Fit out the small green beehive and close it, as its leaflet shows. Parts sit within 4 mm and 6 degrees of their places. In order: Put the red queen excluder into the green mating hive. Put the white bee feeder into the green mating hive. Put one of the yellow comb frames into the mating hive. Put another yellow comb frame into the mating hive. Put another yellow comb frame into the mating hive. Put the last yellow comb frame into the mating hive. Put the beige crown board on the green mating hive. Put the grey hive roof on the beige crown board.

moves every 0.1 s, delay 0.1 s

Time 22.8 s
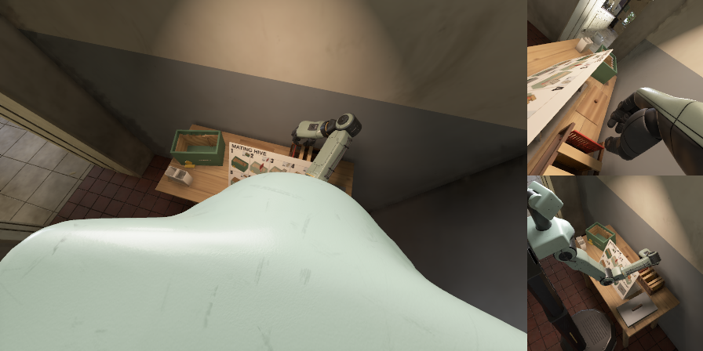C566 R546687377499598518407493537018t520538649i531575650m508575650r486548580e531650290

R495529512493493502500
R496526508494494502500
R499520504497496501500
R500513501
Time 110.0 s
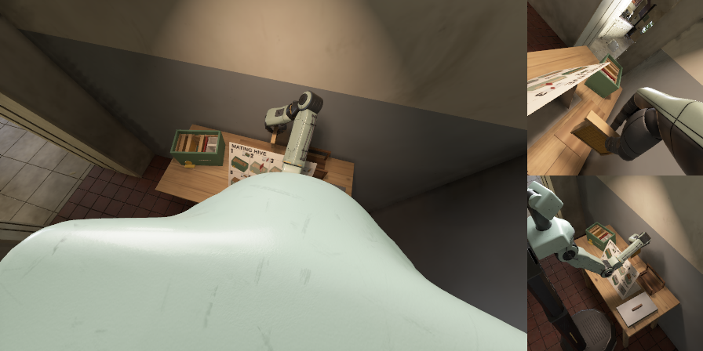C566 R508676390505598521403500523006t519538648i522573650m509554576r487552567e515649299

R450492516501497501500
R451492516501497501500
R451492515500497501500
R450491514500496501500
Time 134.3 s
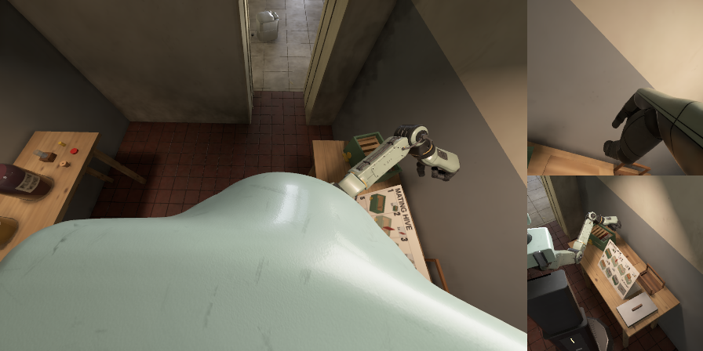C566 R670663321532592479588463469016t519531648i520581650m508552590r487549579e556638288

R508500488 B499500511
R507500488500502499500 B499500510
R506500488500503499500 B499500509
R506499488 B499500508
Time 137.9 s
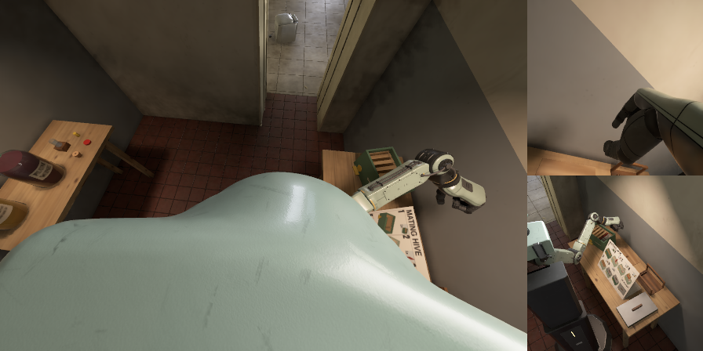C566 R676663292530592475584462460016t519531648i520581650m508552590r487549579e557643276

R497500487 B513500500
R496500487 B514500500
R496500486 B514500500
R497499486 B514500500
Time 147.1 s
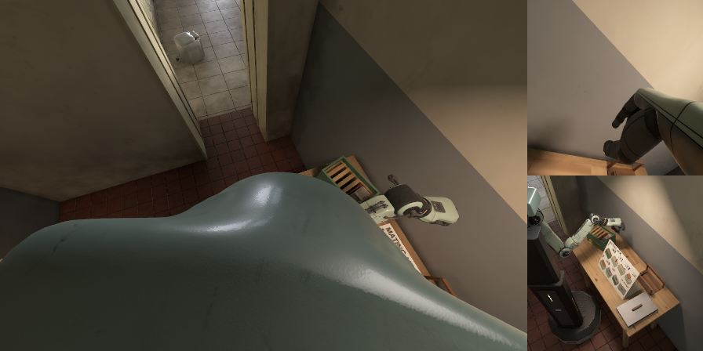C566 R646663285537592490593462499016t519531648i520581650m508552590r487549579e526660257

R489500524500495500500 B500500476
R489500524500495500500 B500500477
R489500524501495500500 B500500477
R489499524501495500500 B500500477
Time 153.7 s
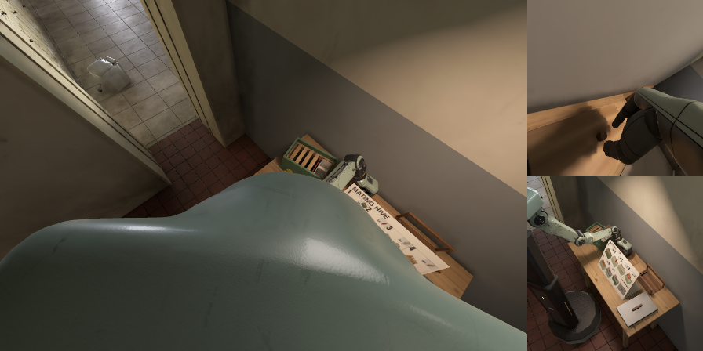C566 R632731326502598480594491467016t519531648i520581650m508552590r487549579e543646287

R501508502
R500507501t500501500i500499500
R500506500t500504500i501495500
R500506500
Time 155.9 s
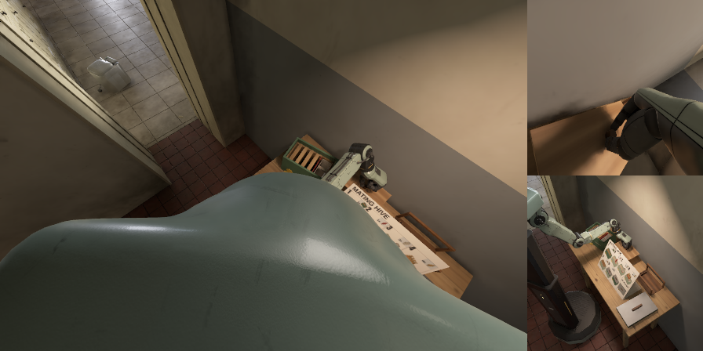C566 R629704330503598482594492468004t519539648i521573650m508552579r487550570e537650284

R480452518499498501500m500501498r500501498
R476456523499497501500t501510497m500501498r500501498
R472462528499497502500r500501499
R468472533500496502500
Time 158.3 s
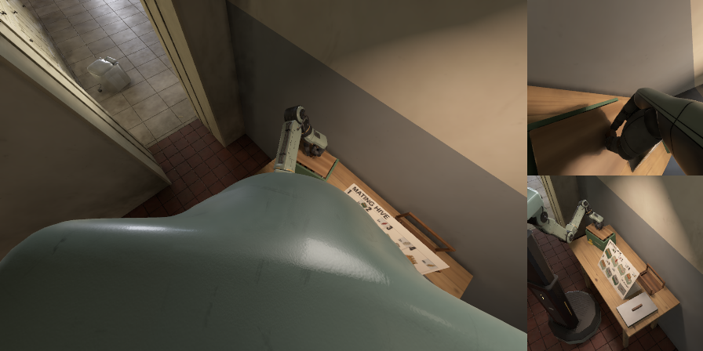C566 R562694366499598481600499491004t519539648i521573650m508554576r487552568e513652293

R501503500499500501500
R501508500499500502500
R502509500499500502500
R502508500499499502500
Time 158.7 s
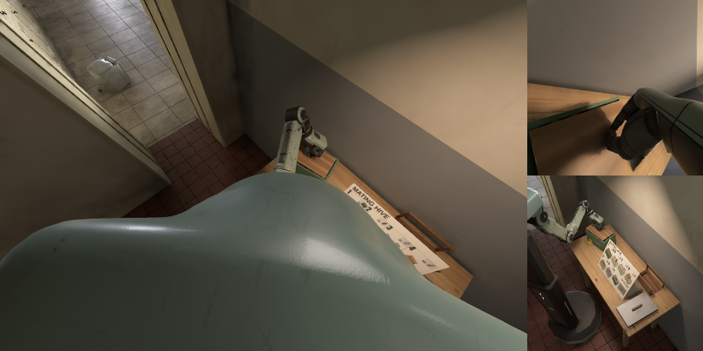C566 R562697366497598479600501491004t519539648i521573650m508554576r487552568e513652293

R502505499
R502502498
R503500498
R503500498
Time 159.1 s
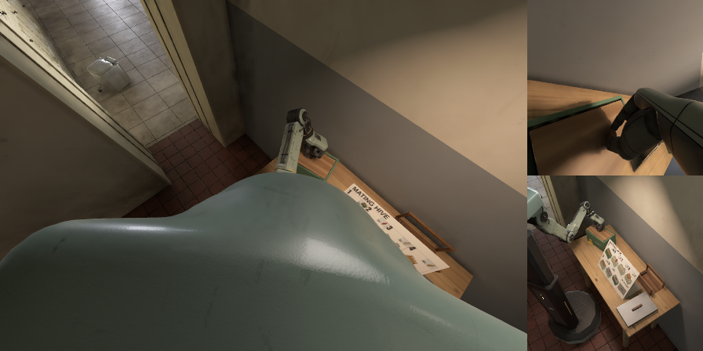C566 R563698366496598479600502492004t519539648i521573650m508554576r487552568e514652293

R501501499499500499500
R500501500498500498500
R499501501498500497500
R499501501
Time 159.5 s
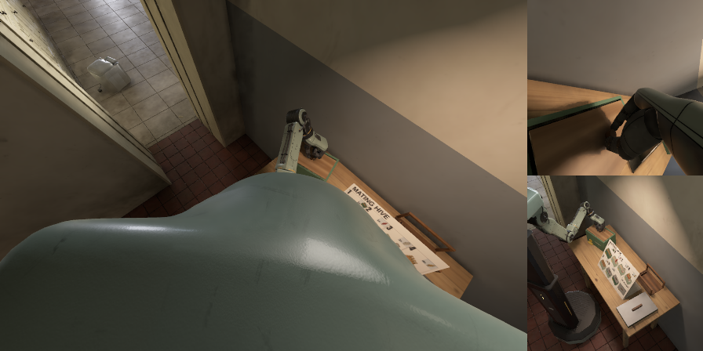C566 R563699365499597477600499492004t519539648i521572650m508554576r487552568e514652294

R500501502499500499500
R502500503
R502500503
R502500503501500500500
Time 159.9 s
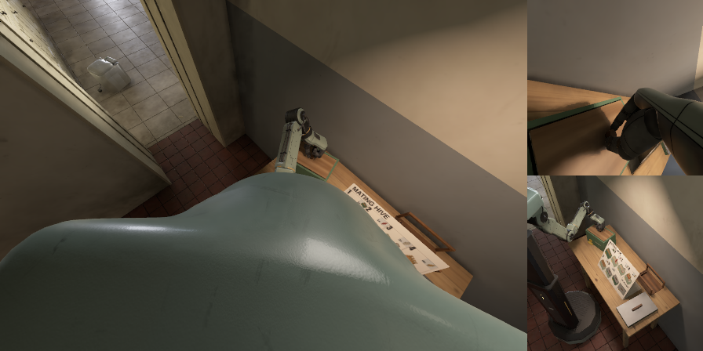C566 R564699367500597476600498492004t519539648i521572650m508554576r487552568e514651295

R500501501502500499500
R499501499503500498500
R499502499503500498500
R499503499503500498500
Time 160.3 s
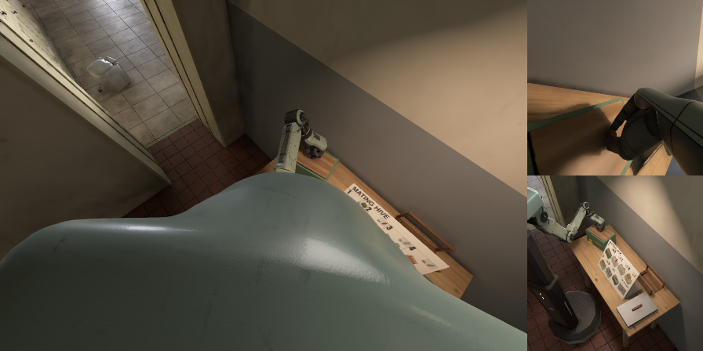C566 R564700367502598479600496492004t519539648i521572650m508554576r487552568e513652293

R499505499
R499508499
R499509499
R499508499
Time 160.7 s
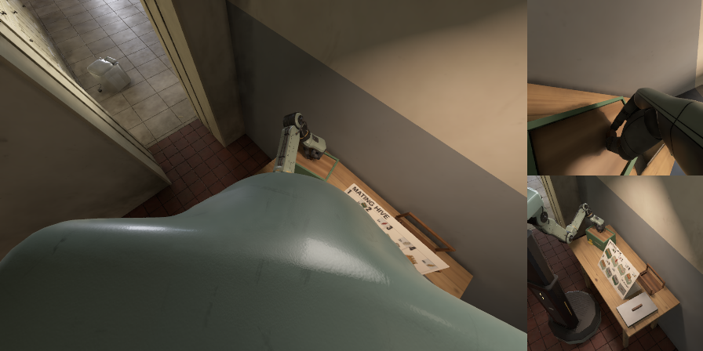C566 R563703366503598481600495492004t519539648i521572650m508554576r487552568e512653292

R499506500
R499504500
hold
R500500500
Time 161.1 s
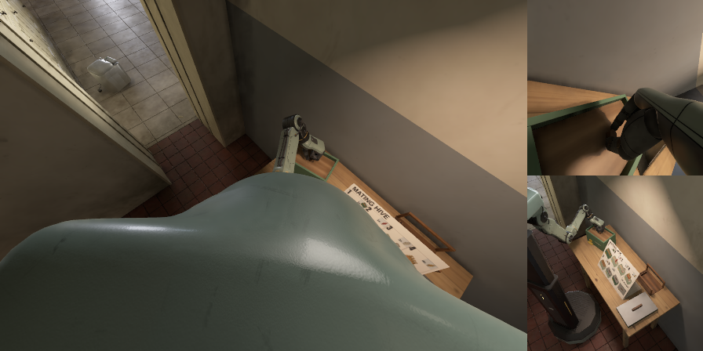C566 R563705366503598481600495492004t519539648i521572650m508554576r487552568e512653292

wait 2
R500500500t501508498i501494499
R500501500t500503499i500498499
Rt500499500i500500499
R500500500i500501500
Rt500499500
Rt500499500i500501500
Rt500497500i499503500
Rt500496500
Rm500500502r500499502
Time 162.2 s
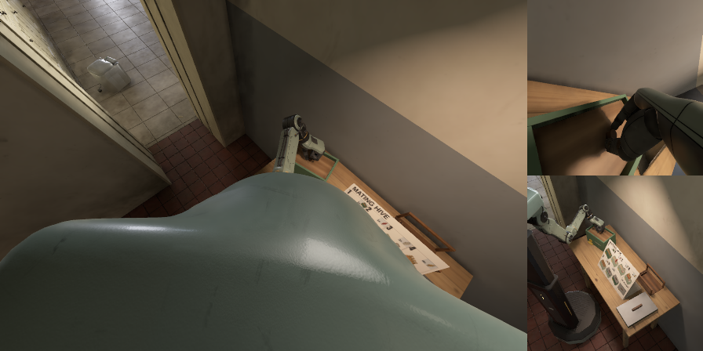C566 R563705367503598481600495492010t519536648i521576650m508554576r487552568e512653292

Rt501498500i500502500m500499506r500498506
R500499500t501499500i500502500m500499504r500497508
R500495500m500499508r500498508
R500491500m500500505r500499506
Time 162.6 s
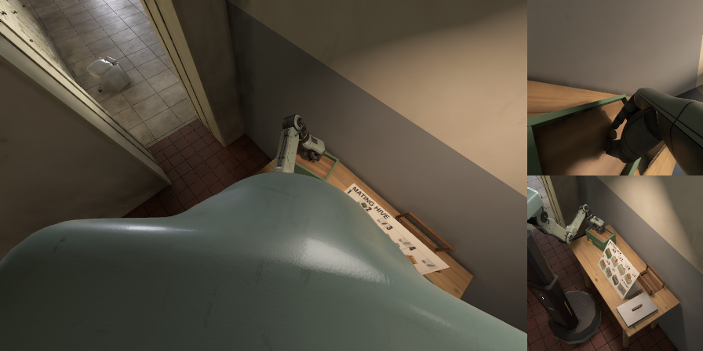C566 R563705366503598481600495492013t519533648i521579650m508553581r487549575e512653292

R500486500m499501505
R500484500m499500503r500500502
R500485500m500500503
R500488500
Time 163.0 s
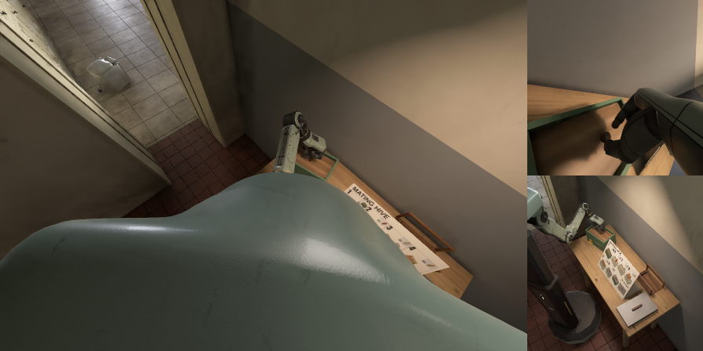C566 R563699366503598481600495492013t519533648i521579650m508552587r487548579e512653292

R500493499m500500502
hold
R501500500
hold
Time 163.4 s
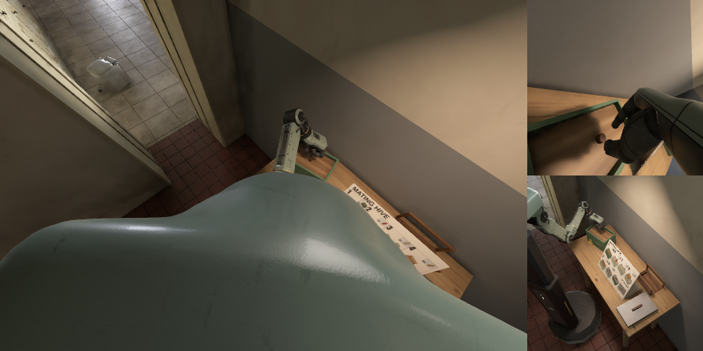C566 R563696366503598481600496492013t519533648i521579650m508552589r487548580e512652292

hold
hold
Rt500498501i500503501m500500502
Rt500489502i500512502m499501513
Rt500473503i502525503m498512537
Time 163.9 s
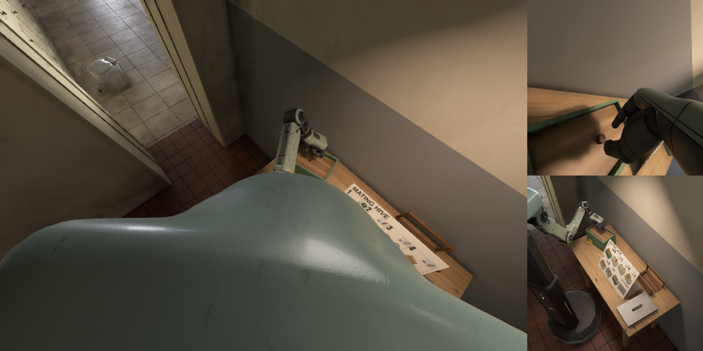C566 R563696366503598481600495492019t519530649i521584651m508552593r487548580e512652292

Rt500466500i506533500m498545554
Rt500467497i509530497m498571544
Rt500479496i507520496m502558520
Ri504510497m503530502
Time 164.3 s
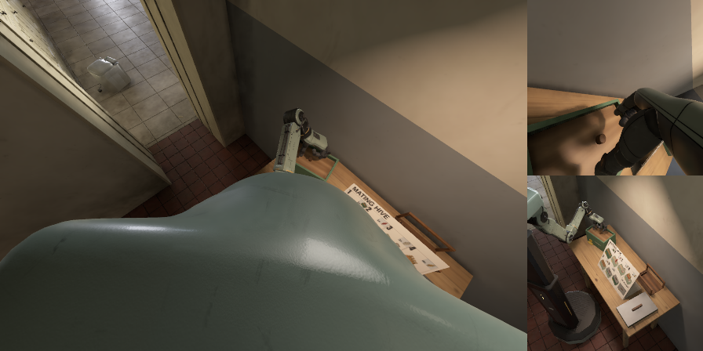C566 R563696366503598481600495492109t519491649i529622650m506616651r487548580e512652292

Ri502504499m502509499
hold
hold
hold
hold
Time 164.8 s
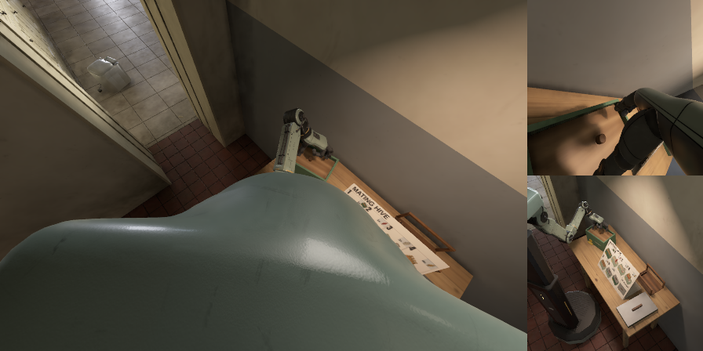C566 R563696366503598481600495492115t519487647i531626649m508625650r487548580e512652292

R503493498501501500500t500505501i500496501m500498500
R508487494t500509501i500493501m500495500
R517484488501502500500t500511501i500490501m500492500
R526484481501502500500t500511500i500490500m500490500
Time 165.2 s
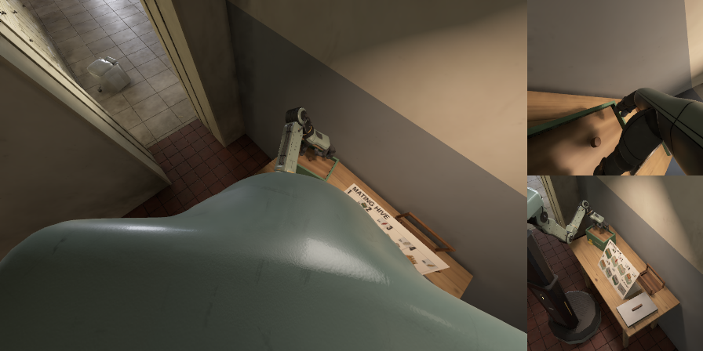C566 R567692364503598482599496490103t519496649i531618650m508620650r487548580e514653291

R535484475502503500500t500511500i500490500m500489500
R541486471502503499500t500511500i500490500m500489500
R544488469502503499500t500511500i500490500m500489500
R543489469502503499500t500511500i500490500m500490500
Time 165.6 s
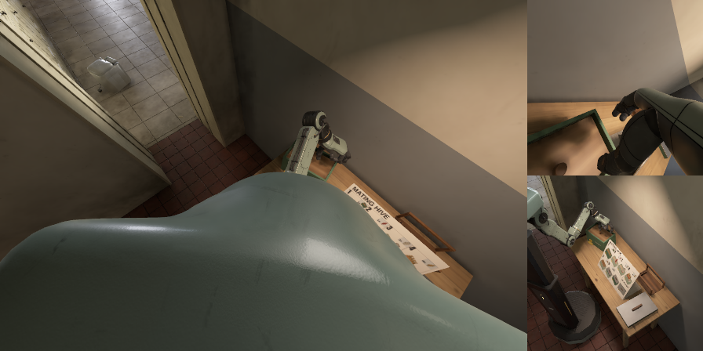C566 R584685352502599486599496485076t519510649i531604650m508606650r487548580e519655285

R543490468502503499500t500511500i500490500m500490500
R543491467501504499500t500510500i500489500m501489500
R543492467501504499500t500509500i500489500m501489500
R543492467502503499500t500508500i500489500m500489500
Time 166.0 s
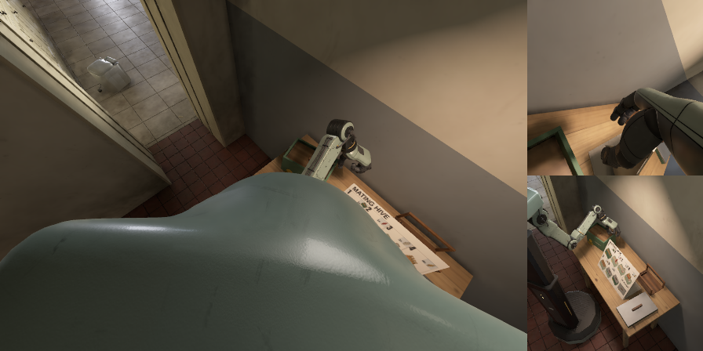C566 R603681337502599488598496480050t519523649i531591650m508592650r487548580e525655280

R542492466502503499500t500509500i500494500m500489500
R541492466502504499500t500502500i500494500m500495500
R541492465502504499500t500503500i500496500m500495500
R541493464502504499500m500499500
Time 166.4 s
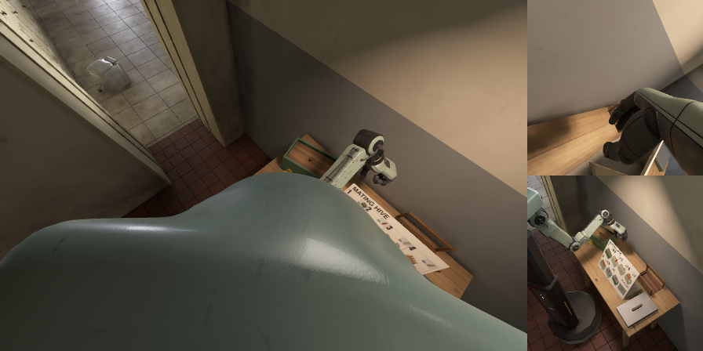C566 R622678322501600492597497475034t519529649i531582650m508583650r487548580e533654276

R541493464503504498500t501506499i500497499m500497499r500500498
R541493464503504498500t500502500i500499500m500499500r500500501
R540493463502504499500r500500501
R539493462502504499500i500501500r500500501
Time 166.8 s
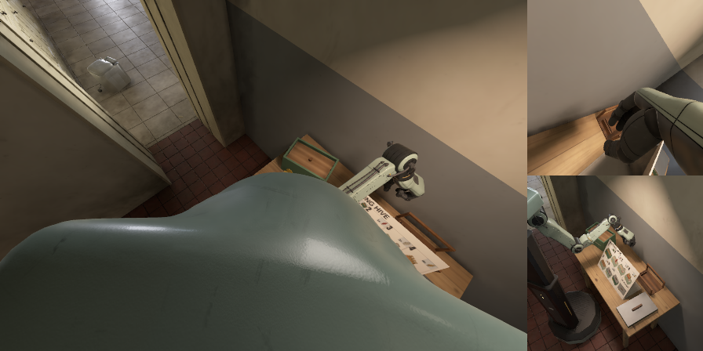C566 R640675306502600496595497469029t519532649i531580650m508581650r487548580e542652272

R538493461503504498500
R537494461503504498500
R536494460503505498500
R535494459503505498500
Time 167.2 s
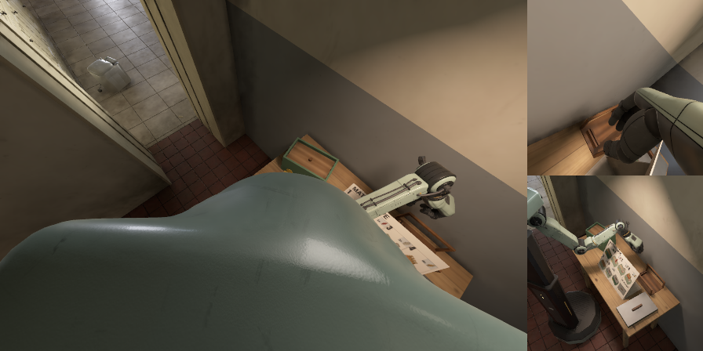C566 R657672289503600500593497463030t519531649i531581650m508581650r487548580e551649267

R534495458503505498500
R533495457503505498500
R531495455503506498500
R529496454503506498500
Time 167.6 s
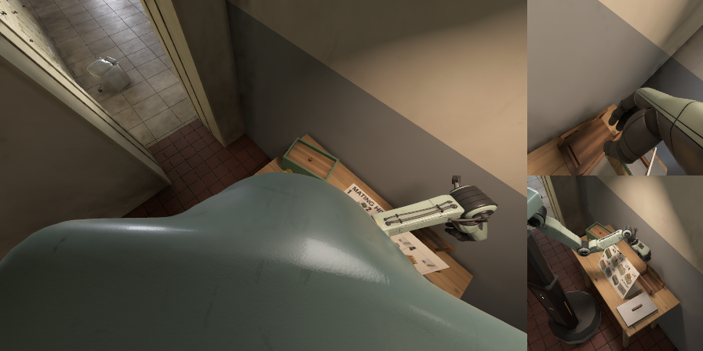C566 R672670269505600505589498455030t519531649i531581650m508581650r487548580e561644259

R526497452503506497500
R523499451504507497500
R519501449504508497500
R515503448504508497500
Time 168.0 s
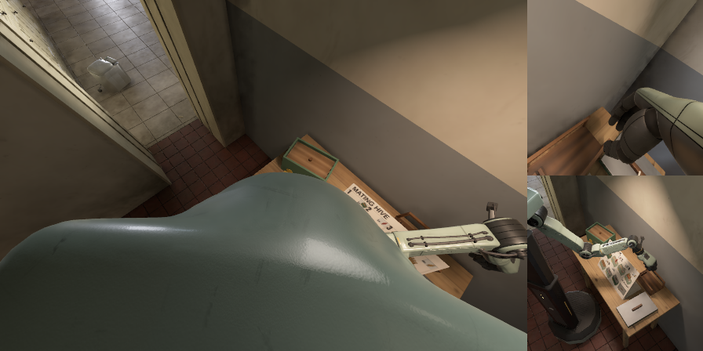C566 R683670247509599510584498446030t519531649i531581650m508581650r487548580e567640250

R508506447505508497500
R502509447505508496500
R494514448504508496500
R488518450504508497500
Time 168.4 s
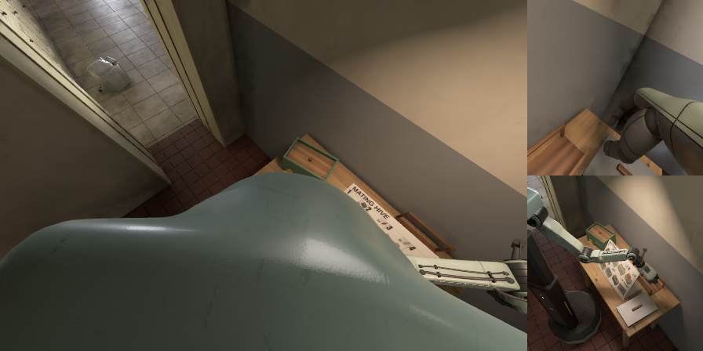C566 R684674224515598516577499436030t519531649i531581650m508581650r487548580e566641240

R482522453504508497500
R477525457503508496500
R473529462503507496500
R471533467503506497500
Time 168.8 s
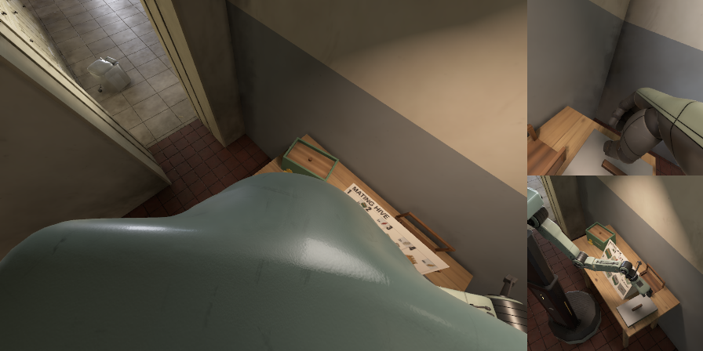C566 R675685205522596520569499428030t519531649i531581650m508581650r487548580e556647234

R471536472502506498500
R472539476502505498500
R476542481502504498500
R481543487501503498500
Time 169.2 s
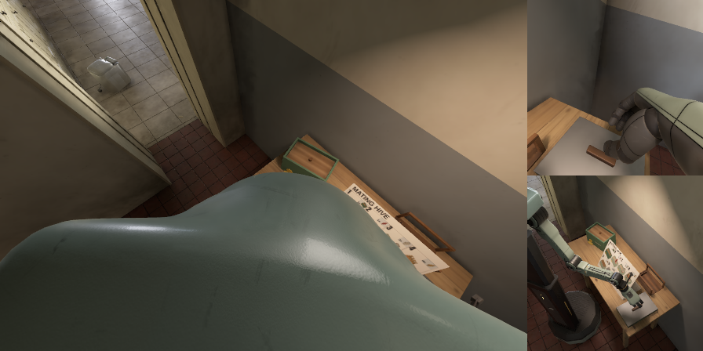C566 R663702194526594522564500423030t519531649i531581650m508581650r487548580e545653232

R489538495500502499500
R497530500500502500500
R502520502
R503513503
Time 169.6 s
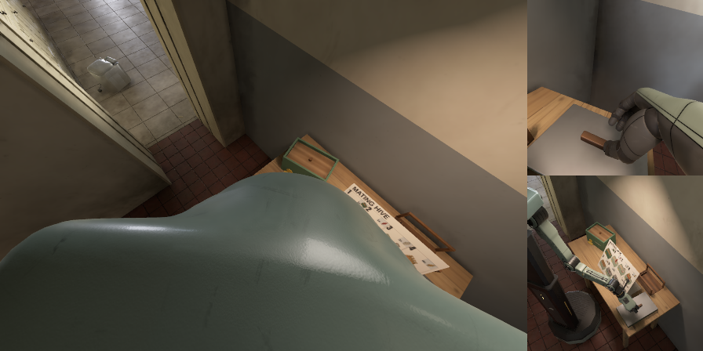C566 R661716193528594522562500422030t519531649i531581650m508581650r487548580e543654232

R502507502
R501504501
R501501501
R500501501
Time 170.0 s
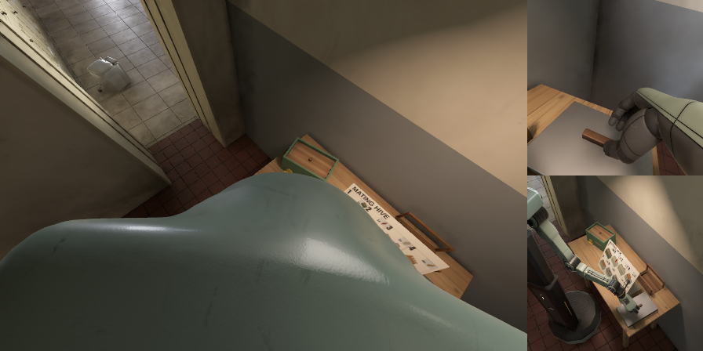C566 R662718194528594522562500421030t519531649i531581650m508581650r487548580e544653232

hold
hold
hold
R503505502
R506510505
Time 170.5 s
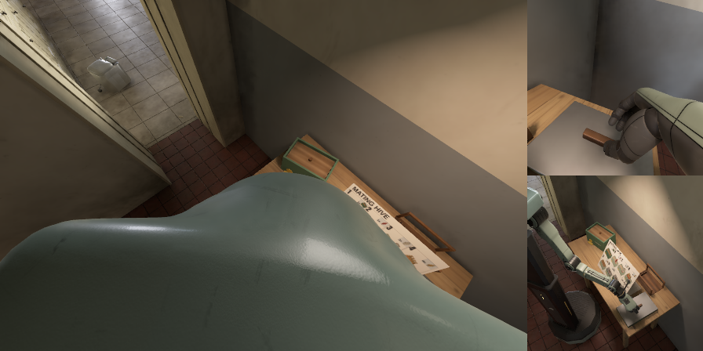C566 R662718194528594522562500421030t519531649i531581650m508581650r487548580e545653232

R507512506
R507511505
R505510504
R504508503
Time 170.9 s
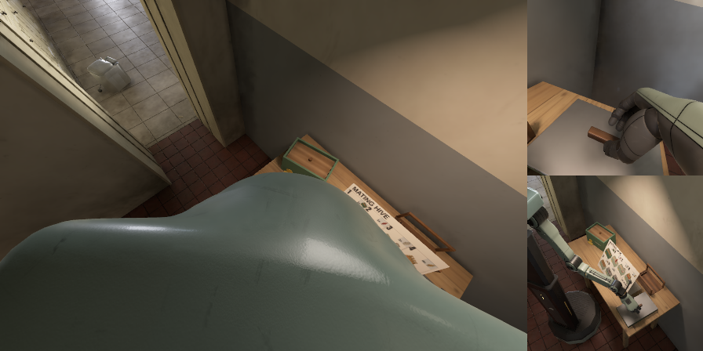C566 R665724196527594522562500422030t519531649i531581650m508581650r487548580e548651232

R502507502
R501508501t500502500i500499500m500499500
R500509500t500506500i500495500m500495500
R500508500500499500500
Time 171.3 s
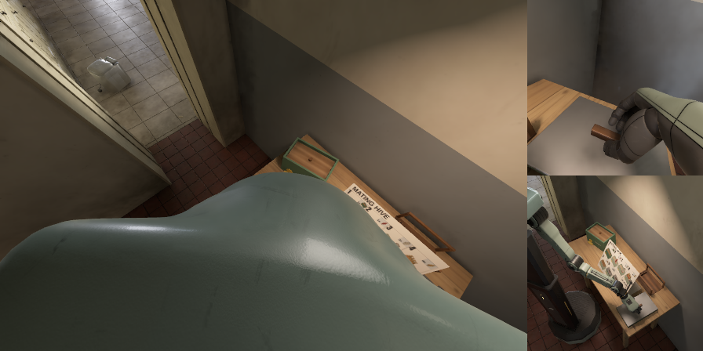C566 R666727197528594522562500422028t519533649i531580650m508580650r487548580e550650232

R499505500t500505500i500495500m500495500
Rt500505500i500495500m500495500
Rt500505500i500495500m500495500
Rt500500499i500495500m500495500
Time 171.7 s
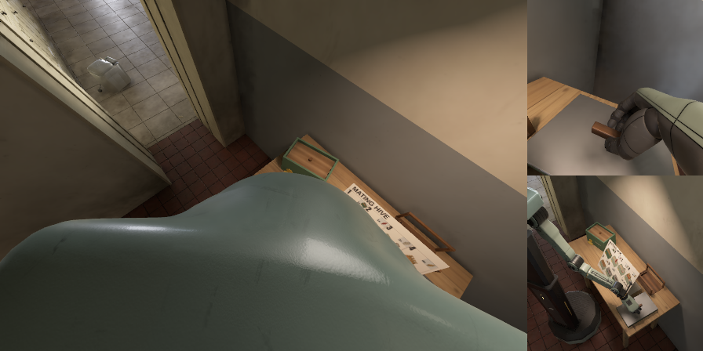C566 R666729197528594522563500422016t520539649i531574650m508574650r487548580e550650231

Rt500504498i499498499m500499499
Rt501510497i499496498m499497498r500501497
Rt501516496i499495498m499495498r500500496
Rt501516496i499494498m499494498
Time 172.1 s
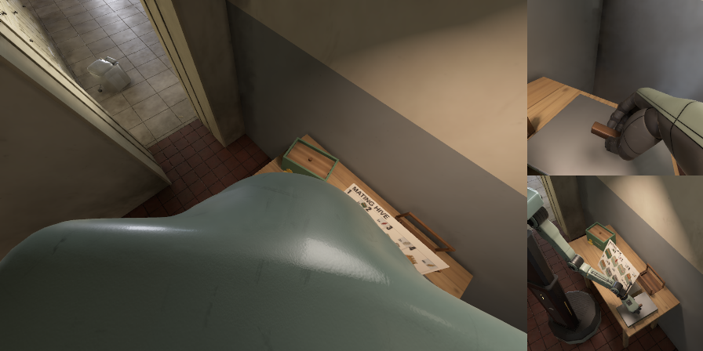C566 R666729197527594522563500422014t520540648i531573650m508573649r487549578e550650231

R500499500i499493498r500500497
R500493500r500500497
R501484499m500493497r500500497
R502471498500499499500t502512496i499493498m500494497r500501497
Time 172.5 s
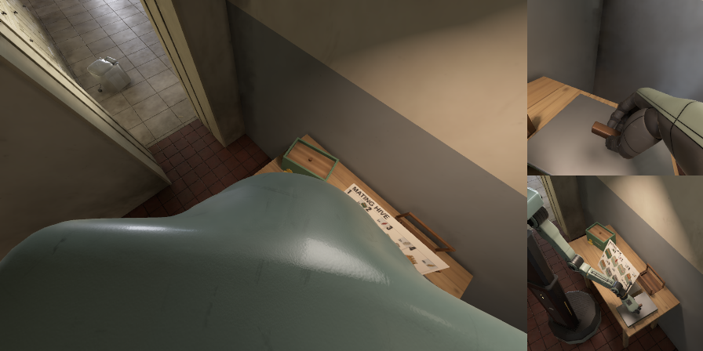C566 R665727197527594522563500422013t519541648i531573650m508573650r487549574e549651232

R501460498500498499500t502514496m500493497r500501497
R502452496500497500500r500501497
R505448493500496500500r500501497
R507446492501495500500r500501497
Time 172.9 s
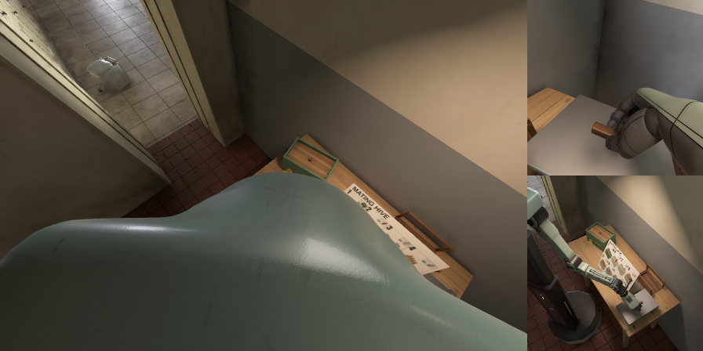C566 R666710196527594522565499424013t519541649i531573650m508573650r487550570e547652231

R508445492501494500500
R508444492501494500500r500501499
R507445493500493500500
R507444496500491500500
